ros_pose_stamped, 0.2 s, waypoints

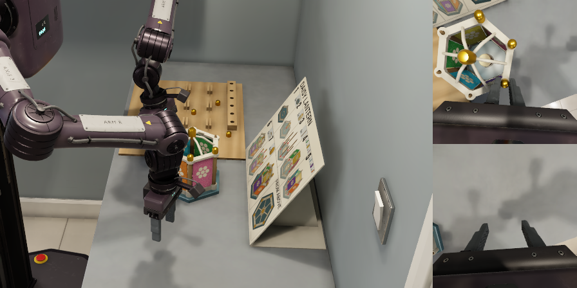R 481 -232 95, -1 0 -100, -19 -98 0, 64. L 424 23 149, 25 -7 -97, -27 -96 0, 16. Base. Camera 768 -1345 1123, -12 82 -57, 98 18 4
right_pose: {position: {x: 0.4813, y: -0.2321, z: 0.0952}, orientation: {x: -0.995, y: 0.098, z: 0.004, w: 0.001}}
right_gripper: {position: 0.0635}
left_pose: {position: {x: 0.4244, y: 0.0233, z: 0.1489}, orientation: {x: 0.982, y: -0.136, z: 0.130, w: 0.019}}
left_gripper: {position: 0.0157}
base: {forward: 0.0000, left: 0.0000, turn_left: 0.000}

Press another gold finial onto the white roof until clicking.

right_pose: {position: {x: 0.4810, y: -0.2321, z: 0.0953}, orientation: {x: -0.995, y: 0.098, z: 0.004, w: 0.001}}
left_pose: {position: {x: 0.4240, y: 0.0243, z: 0.1401}, orientation: {x: 0.982, y: -0.136, z: 0.129, w: 0.019}}
left_gripper: {position: 0.0000}
